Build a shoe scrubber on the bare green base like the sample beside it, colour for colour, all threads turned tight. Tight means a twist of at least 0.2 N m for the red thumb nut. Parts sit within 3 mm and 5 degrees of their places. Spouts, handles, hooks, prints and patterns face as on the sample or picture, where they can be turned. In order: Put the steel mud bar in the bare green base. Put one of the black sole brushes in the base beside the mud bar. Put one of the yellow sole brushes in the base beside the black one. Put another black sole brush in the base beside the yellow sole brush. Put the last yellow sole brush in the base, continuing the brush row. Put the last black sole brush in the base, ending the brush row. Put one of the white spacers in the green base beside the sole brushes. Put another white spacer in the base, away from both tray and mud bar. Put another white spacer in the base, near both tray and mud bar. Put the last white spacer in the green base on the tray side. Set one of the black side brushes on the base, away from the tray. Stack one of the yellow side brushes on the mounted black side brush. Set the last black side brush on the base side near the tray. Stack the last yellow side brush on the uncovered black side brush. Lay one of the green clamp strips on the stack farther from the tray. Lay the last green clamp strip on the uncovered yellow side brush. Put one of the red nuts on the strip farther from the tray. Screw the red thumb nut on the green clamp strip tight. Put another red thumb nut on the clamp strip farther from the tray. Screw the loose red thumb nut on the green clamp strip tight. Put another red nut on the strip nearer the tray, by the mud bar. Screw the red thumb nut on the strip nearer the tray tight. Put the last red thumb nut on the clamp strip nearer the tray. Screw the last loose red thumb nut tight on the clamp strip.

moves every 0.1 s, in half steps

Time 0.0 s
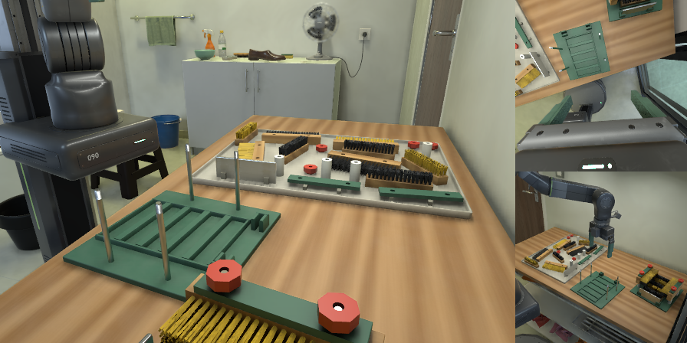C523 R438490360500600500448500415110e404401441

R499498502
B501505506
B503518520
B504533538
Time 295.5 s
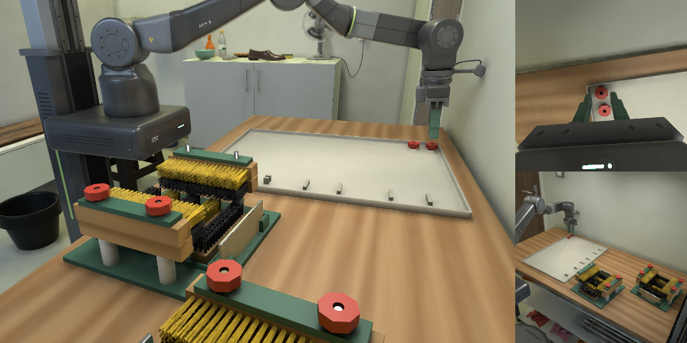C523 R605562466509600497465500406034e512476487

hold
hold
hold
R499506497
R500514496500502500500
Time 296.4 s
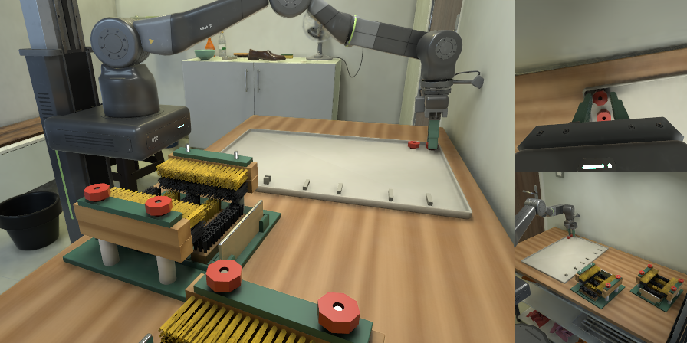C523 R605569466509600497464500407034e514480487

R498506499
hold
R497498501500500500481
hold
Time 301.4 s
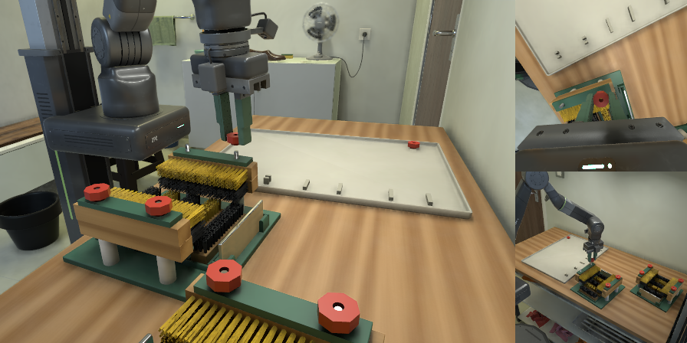C523 R487539384506600508579500439026e451419441

hold
R497506505
R497514507
R497516505
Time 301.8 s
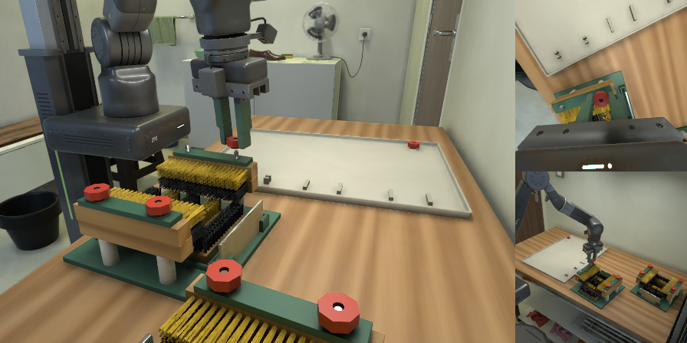C523 R487541385506600508579500439026e452419441

R499514502
R499514502
R498514504
R498508504
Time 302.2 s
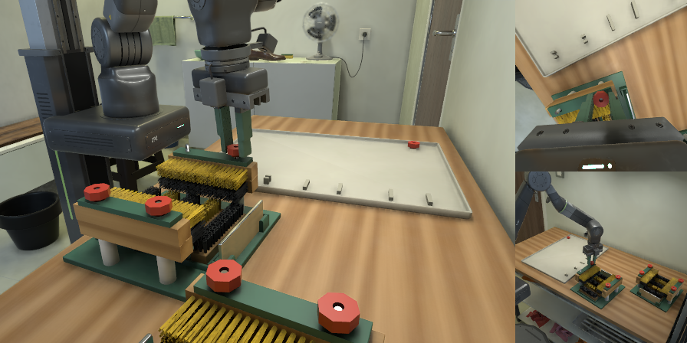C523 R487544385506600508579500439026e453421440

hold
hold
R499502502500500500511
hold
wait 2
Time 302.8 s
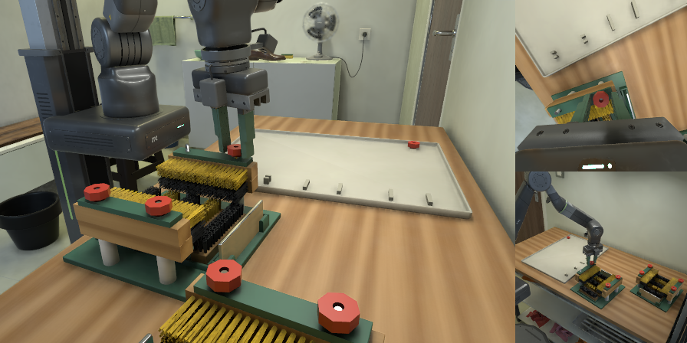C523 R487545385506600508579500439037e453421439

hold
hold
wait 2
R496498503491500505500
R496498503483500512500
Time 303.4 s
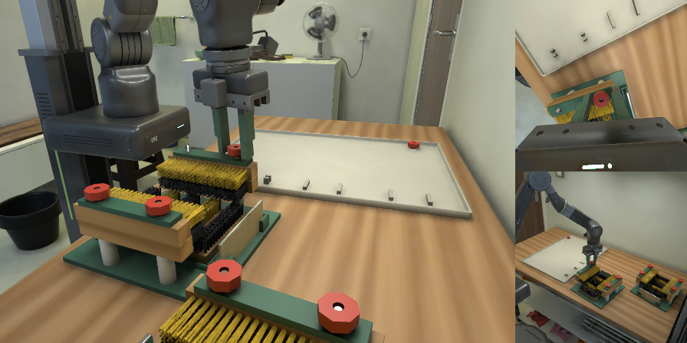C523 R487545385504600505579500439037e453421440

hold
R501498503496500503500
hold
hold
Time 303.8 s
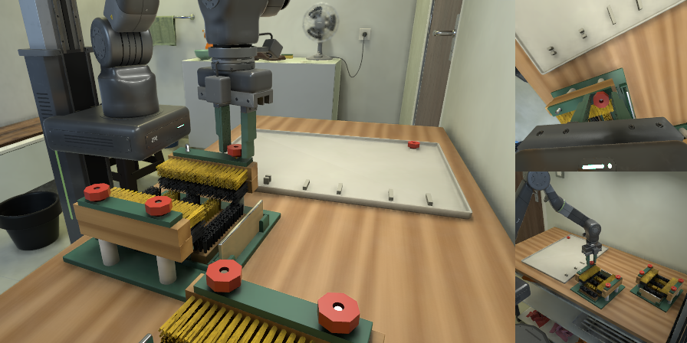C523 R487545385500600500579500439037e455420442

R499500502500458500500
R499500502498414499500
R499498502498398499500
R496498503500404500500
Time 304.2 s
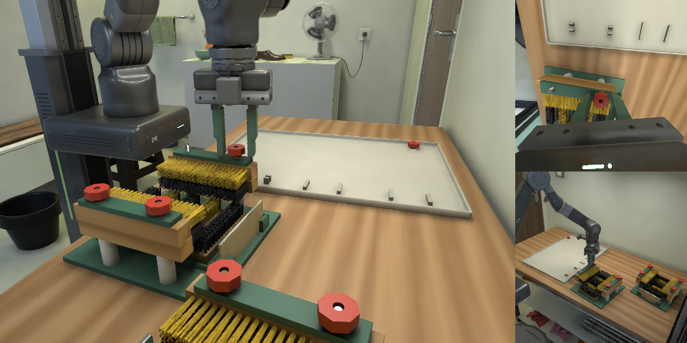C523 R487545385500600500600500496037e455420442

R499498502500440500500
R499498502
hold
R498498504500500500478
hold
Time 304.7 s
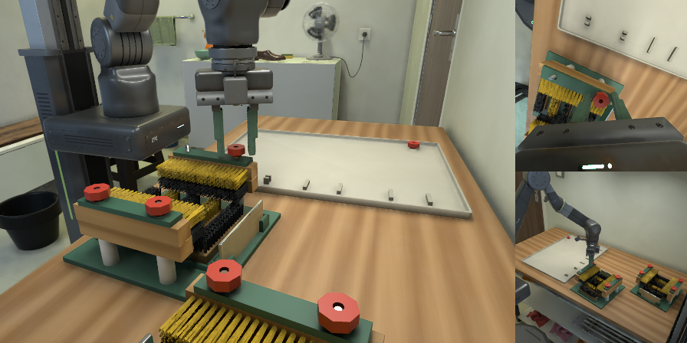C523 R487545385500600500599500513037e455420442

R499498502
hold
hold
hold
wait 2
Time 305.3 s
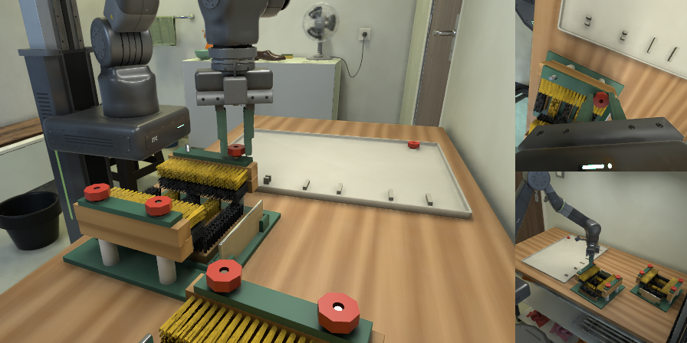C523 R487545385500600500599500513026e455420442

R499498502500546500500
R499498502500592500500
R499498502500608500500
R499498502500608500500
